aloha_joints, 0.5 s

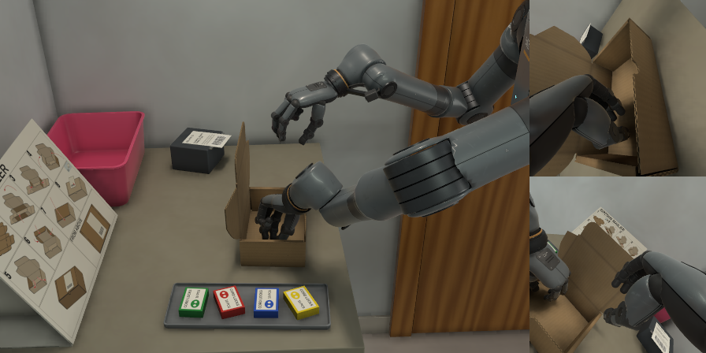R joints 15 31 -27 124 19 -60 21, 578 -89 989, 34 17 -92, 82 43 38, 37, tips 17 20 124, 26 73 125, 6 74 124, -13 40 67. L joints 68 50 -103 97 18 -26 51, 597 59 812, 27 14 -95, -56 83 -4, 19, tips 17 -29 124, 25 -65 125, 6 -64 125, -13 -40 67. Torso joints 673. Base. Camera 394 1103 1577, 18 -85 -50, -98 -19 -3
[1.187, 0.877, -1.792, 1.699, 0.322, -0.448, 0.894, 0.20, 0.017, -0.029, 0.124, 0.025, -0.065, 0.125, 0.006, -0.064, 0.125, -0.013, -0.040, 0.067, 0.254, 0.549, -0.471, 2.167, 0.331, -1.052, 0.366, 0.38, 0.017, 0.020, 0.124, 0.026, 0.073, 0.125, 0.006, 0.074, 0.124, -0.013, 0.040, 0.067, 0.673, 0.000, 0.000, 0.000]

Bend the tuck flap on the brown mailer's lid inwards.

[1.196, 0.867, -1.798, 1.693, 0.323, -0.447, 0.901, 0.20, 0.017, -0.029, 0.124, 0.025, -0.065, 0.125, 0.006, -0.064, 0.125, -0.013, -0.040, 0.067, 0.244, 0.555, -0.464, 2.174, 0.334, -1.051, 0.365, 0.39, 0.017, 0.020, 0.124, 0.026, 0.074, 0.125, 0.006, 0.073, 0.124, -0.013, 0.040, 0.067, 0.673, 0.000, 0.000, 0.000]
